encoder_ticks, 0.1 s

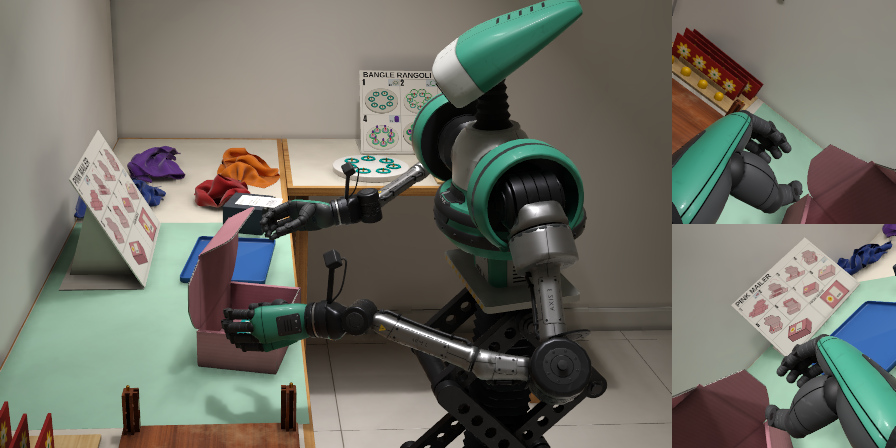R joints -44 63 9 144 -38 -47 173, 424 -260 972, 81 53 -25, 55 -84 -1, 37, tips 15 21 124, 21 73 125, 4 72 125, -13 72 122, -28 75 110. L joints -1 42 -9 123 29 -25 93, 524 164 977, 48 -84 -26, -87 -49 0, 36, tips 15 -21 124, 21 -72 126, 4 -72 125, -13 -73 122, -27 -74 110. Torso joints 268. Base. Camera 627 1631 1688, -17 -92 -35, -99 17 3
1544,2763,2150,3683,1613,1515,4013,37,15,21,124,21,73,125,4,72,125,-13,72,122,-28,75,110,2033,2528,1951,3443,2376,1767,3106,36,15,-21,124,21,-72,126,4,-72,125,-13,-73,122,-27,-74,110,268,0,0,2048

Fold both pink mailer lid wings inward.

1562,2773,2152,3671,1635,1528,4008,37,15,21,124,21,73,126,4,72,125,-13,72,122,-28,75,110,2062,2522,1933,3428,2378,1760,3103,36,15,-21,124,21,-72,126,4,-72,125,-13,-73,121,-27,-75,110,267,0,0,2048
